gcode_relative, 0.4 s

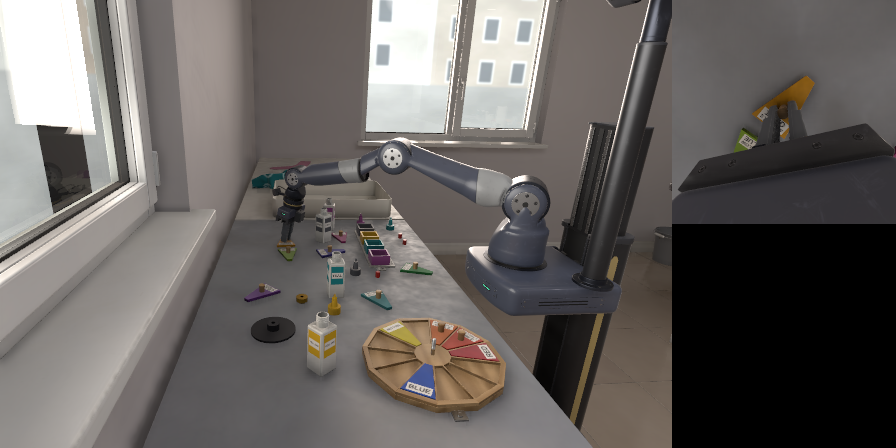R 697 -351 22, 18 -11 -98, -49 -87 0, 14. Base. Camera 678 1009 531, -11 -94 -32, -99 10 3

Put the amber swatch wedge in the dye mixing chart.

G91 G1 X-5.4 Y4.3 Z58.7 A0.0 B-0.2 C2.7 S0.3
